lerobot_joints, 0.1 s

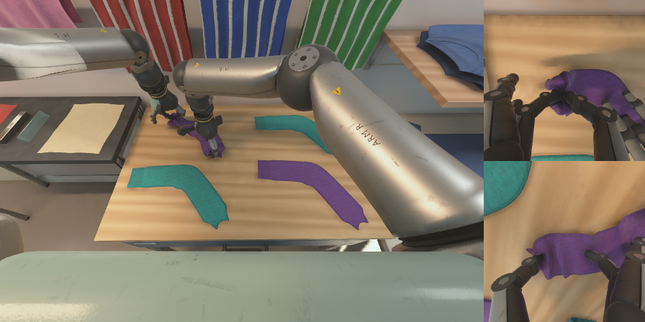R joints 95 -17 -117 55 -69 19 138, 561 123 818, 2 0 -100, 89 45 2, 65, tips 0 -43 145, 23 101 131, 0 40 146, -23 101 131. L joints 106 35 -122 83 -60 5 -135, 665 272 865, 24 1 -97, -6 -100 -3, 1, tips 0 10 142, 23 -77 145, 0 -9 143, -23 -77 145. Torso joints 678. Base. Head 0 57. Camera 125 2 1390, 54 0 -84, 0 -100 0
{"right_j1.pos": 95.4, "right_j2.pos": -17.0, "right_j3.pos": -116.6, "right_j4.pos": 54.7, "right_j5.pos": -68.7, "right_j6.pos": 19.1, "right_j7.pos": 137.6, "right_grip.pos": 51, "right_thumb_x.pos": 0.0, "right_thumb_y.pos": -42.7, "right_thumb_z.pos": 144.7, "right_index_x.pos": 23.0, "right_index_y.pos": 100.5, "right_index_z.pos": 131.0, "right_middle_x.pos": 0.0, "right_middle_y.pos": 39.9, "right_middle_z.pos": 146.2, "right_ring_x.pos": -23.0, "right_ring_y.pos": 100.7, "right_ring_z.pos": 131.0, "left_j1.pos": 105.9, "left_j2.pos": 35.3, "left_j3.pos": -122.3, "left_j4.pos": 83.2, "left_j5.pos": -59.6, "left_j6.pos": 4.6, "left_j7.pos": -134.9, "left_grip.pos": 1, "left_thumb_x.pos": 0.0, "left_thumb_y.pos": 9.7, "left_thumb_z.pos": 142.1, "left_index_x.pos": 23.0, "left_index_y.pos": -77.5, "left_index_z.pos": 145.2, "left_middle_x.pos": 0.0, "left_middle_y.pos": -9.1, "left_middle_z.pos": 143.5, "left_ring_x.pos": -23.0, "left_ring_y.pos": -77.2, "left_ring_z.pos": 145.1, "t1.pos": 677.6, "forward.pos": 0.0, "left.pos": 0.0, "turn_left.pos": 0.0, "pan.pos": 0.1, "tilt.pos": 57.4}

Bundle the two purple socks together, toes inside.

{"right_j1.pos": 95.1, "right_j2.pos": -17.2, "right_j3.pos": -116.8, "right_j4.pos": 54.3, "right_j5.pos": -68.6, "right_j6.pos": 19.1, "right_j7.pos": 137.5, "right_grip.pos": 51, "right_thumb_x.pos": 0.0, "right_thumb_y.pos": -42.5, "right_thumb_z.pos": 144.7, "right_index_x.pos": 23.0, "right_index_y.pos": 103.1, "right_index_z.pos": 128.6, "right_middle_x.pos": 0.0, "right_middle_y.pos": 40.5, "right_middle_z.pos": 146.4, "right_ring_x.pos": -23.0, "right_ring_y.pos": 103.0, "right_ring_z.pos": 128.6, "left_j1.pos": 105.8, "left_j2.pos": 35.3, "left_j3.pos": -122.4, "left_j4.pos": 83.0, "left_j5.pos": -59.6, "left_j6.pos": 4.7, "left_j7.pos": -135.0, "left_grip.pos": 0, "left_thumb_x.pos": 0.0, "left_thumb_y.pos": -13.2, "left_thumb_z.pos": 128.4, "left_index_x.pos": 23.0, "left_index_y.pos": -77.6, "left_index_z.pos": 145.1, "left_middle_x.pos": 0.0, "left_middle_y.pos": 25.7, "left_middle_z.pos": 119.7, "left_ring_x.pos": -23.0, "left_ring_y.pos": -78.2, "left_ring_z.pos": 145.3, "t1.pos": 677.3, "forward.pos": 0.1, "left.pos": 0.0, "turn_left.pos": 0.0, "pan.pos": 0.1, "tilt.pos": 57.3}
